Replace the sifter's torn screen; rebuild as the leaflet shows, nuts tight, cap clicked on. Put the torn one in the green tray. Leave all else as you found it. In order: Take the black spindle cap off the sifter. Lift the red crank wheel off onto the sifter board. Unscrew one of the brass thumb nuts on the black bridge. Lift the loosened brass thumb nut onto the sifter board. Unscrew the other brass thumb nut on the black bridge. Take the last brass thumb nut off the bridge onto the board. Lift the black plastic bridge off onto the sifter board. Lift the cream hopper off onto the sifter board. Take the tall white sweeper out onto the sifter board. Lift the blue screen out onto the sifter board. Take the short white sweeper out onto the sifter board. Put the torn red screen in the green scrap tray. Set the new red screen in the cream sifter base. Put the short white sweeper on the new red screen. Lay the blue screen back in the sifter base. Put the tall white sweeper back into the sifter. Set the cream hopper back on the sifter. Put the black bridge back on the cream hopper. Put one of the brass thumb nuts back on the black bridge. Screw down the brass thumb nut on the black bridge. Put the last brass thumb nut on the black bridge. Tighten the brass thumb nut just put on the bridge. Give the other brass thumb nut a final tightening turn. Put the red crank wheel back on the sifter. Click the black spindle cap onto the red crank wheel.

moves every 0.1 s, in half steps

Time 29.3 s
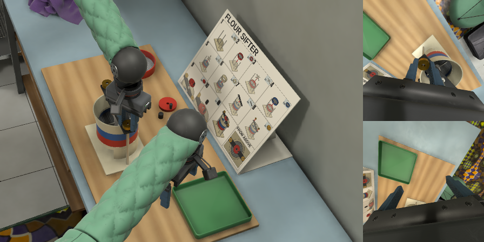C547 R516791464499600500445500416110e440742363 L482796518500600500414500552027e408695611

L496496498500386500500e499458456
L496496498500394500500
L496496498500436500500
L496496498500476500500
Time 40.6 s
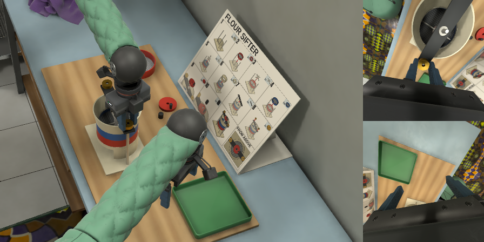C547 R516791464499600500445500416110e440742363 L482796518500600500570500572027e413717623

L498496497501388502500
L498496497500386500500e504476479
L499496498500388500500e503472478
L497496500500390500500e504472475
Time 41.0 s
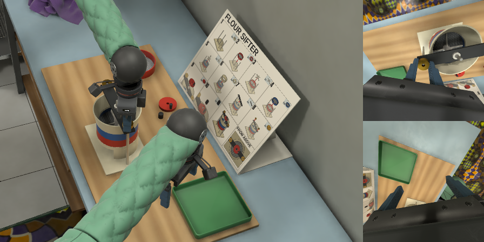C547 R516791464499600500445500416110e440742363 L482796518500600500492500600027e412710620

L497496500500390500500
L499496498500390500500e502472473
L499496498500390500500
L499496498500390500500e502466469
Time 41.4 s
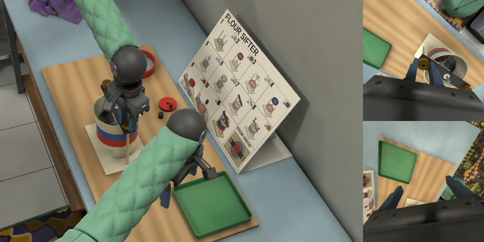C547 R516791464499600500445500416110e440742363 L482795518500600500421500562027e410703616

L497496500500388500500
L497496500500388500500e501464464
L497496500500394500500
L497494500502428499500
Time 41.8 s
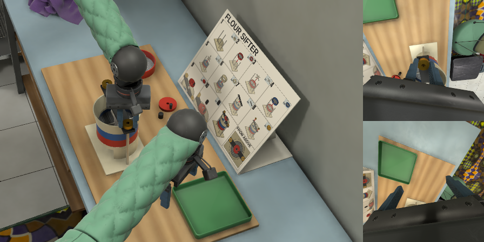C547 R516791464499600500445500416110e440742363 L482795518500600499401500488027e407693610

L497494500502472499500e514510492
hold
hold
hold
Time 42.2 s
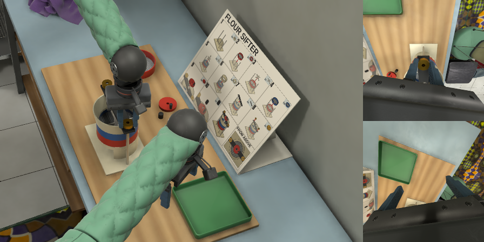C547 R516791464499600500445500416110e440742363 L482795518500600500402500482027e407693610

hold
L499472498500514500500
L506452501500530500500
L532466509500556500500
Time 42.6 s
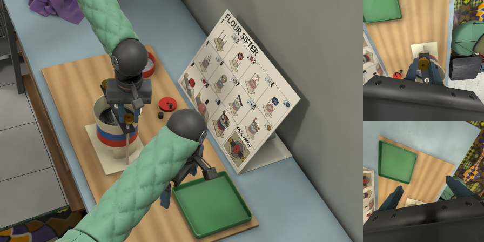C547 R516791464499600500445500416110e440742363 L484789519500600500400500498027e406693612

L558500517500578500500e546556501
L570534520500590500500e556570498
L567554520500594500500e556576495
L559564518500594500500e555580494
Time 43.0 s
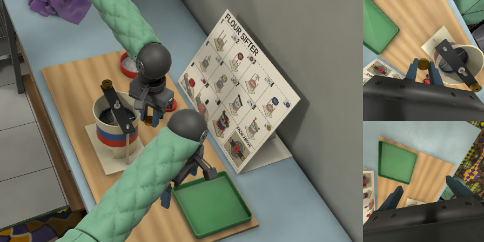C547 R516791464499600500445500416110e440742363 L497796523499600500416500553027e414706613

L555564516499594498500e552582493
L552566516500594497500e548578491
L551568514500592497500e548576484
L551572514502594499500e547574480
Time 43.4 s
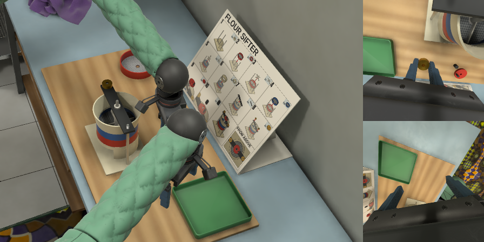C547 R516791464499600500445500416110e440741363 L510813527499600500478500598027e422720614

L551574514500594500500e544576479
L545574514500594500500e542574479
L541572512499590498500e539574478
L529564508500572497500
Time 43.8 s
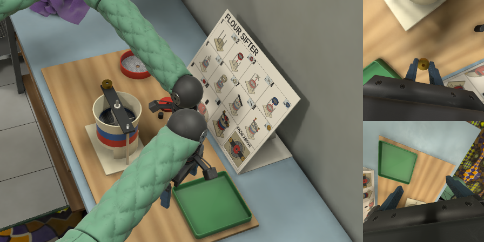C547 R516791464499600500445500416110e440741363 L520830531499600500544501590027e429734612

L515552504500548497500
L504534499499524498500
L499522498500508500500
hold
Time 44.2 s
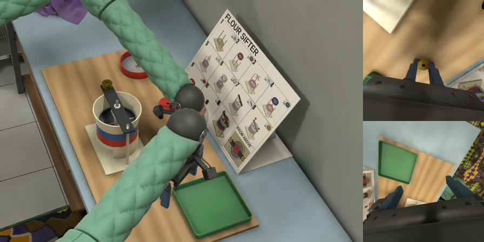C547 R516791464499600500445500416110e440741363 L522837531499600500558500582027e431741611

hold
hold
L499498498500500500515
hold
hold
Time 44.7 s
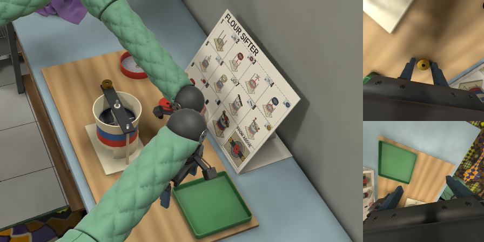C547 R516791464499600500445500416110e440742363 L522838531499600500558500582042e431741611

hold
L497492500502502499500
L497468500502512499500e506496488
L494440499500524500500e501484492
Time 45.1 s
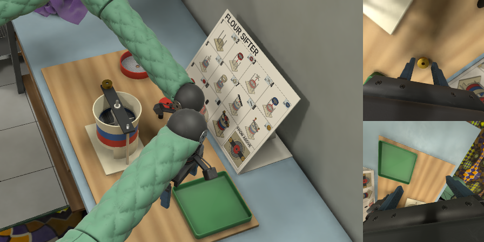C547 R516791464499600500445500416110e440742363 L522834531500600500563500578042e431740611

L490414500500550500500e496484501
L484400505500574500500e489482508
L473396510500584500500e482478516
L463396518500586500500e478482524
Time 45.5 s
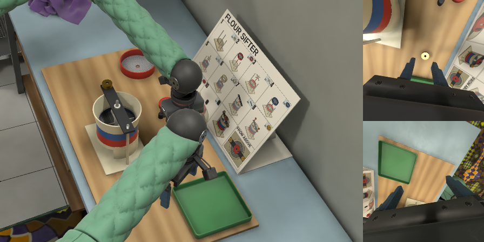C547 R516791464499600500445500416110e440742363 L518813533500600500594500535042e426733616

L447406522501588502500e471488534
L436416528501586502500e466488538
L428426531500586500500e461494544
L421436534500586500500e456502551
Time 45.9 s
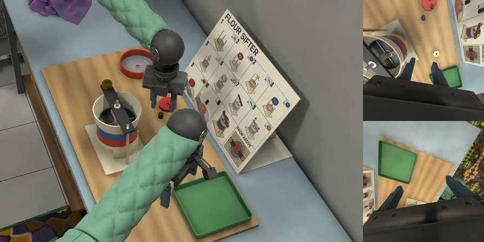C547 R516791464499600500445500416110e440741363 L504796539501600500595499470042e415728627

L413448538501586502500e452508553
L407460540501586502500e448510554
L406470541501586502500e445518556
L404480542501586502500e445528556
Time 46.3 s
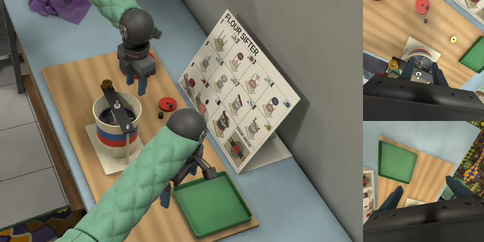C547 R516791464499600500445500416110e440742363 L484788548501600500558500418042e401730641

L404490542500582503500e444532555
L410496540500578503500e444530549
L430504530500562500500e458524534
L452510519500544500500e476522521
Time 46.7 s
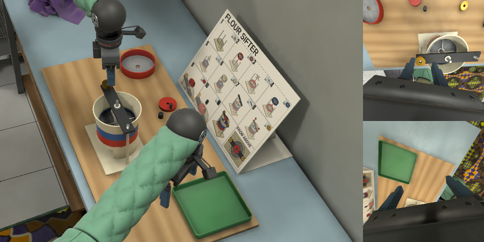C547 R516791464499600500445500416110e440742363 L468788555501600500513500401042e387735652

L475508506501524502500
hold
L498498497
hold
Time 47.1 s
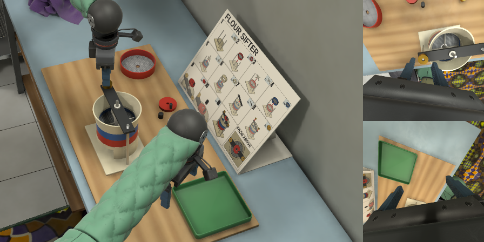C547 R516791464499600500445500416110e440742363 L465790557500600500503500400042e385737654

hold
hold
L496496498
hold
hold
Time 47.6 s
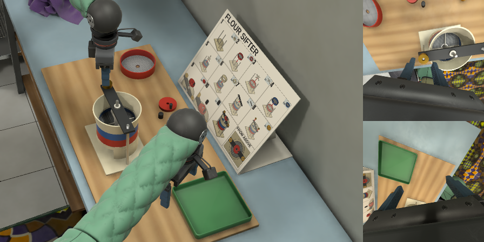C547 R516791464499600500445500416110e440742363 L465790557500600500503500400042e384737654

L499514498
L499530498
L499530498
L499520498
